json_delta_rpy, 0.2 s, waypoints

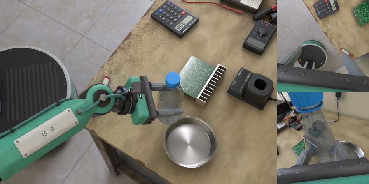R 652 -479 171, 91 1 -42, 2 -100 0, 61. L 600 -110 342, 0 0 -100, 0 -100 0, 110. Camera 520 -802 927, 6 43 -90, 98 -20 -4

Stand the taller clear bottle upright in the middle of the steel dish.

{"right": {"position": {"x": 27.2, "y": -41.2, "z": -9.5}, "rotation": {"roll": 0.0, "pitch": -0.1, "yaw": -0.1}, "grip": 0.54}, "left": {"position": {"x": 0.1, "y": -0.1, "z": -0.1}}}
